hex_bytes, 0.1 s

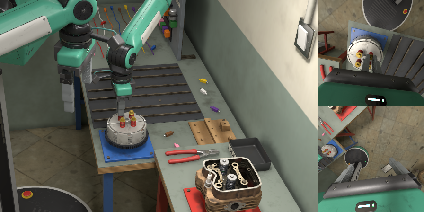R -142 636 979, 0 100 0, -20 0 -98, 110. L -73 1009 1448, 0 100 -1, -26 1 96, 10. Base. Camera 1138, 3 56 83, 100 -5 0

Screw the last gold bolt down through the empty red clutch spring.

8008008008008008000008008008007FF7FDA8CFFF800800800
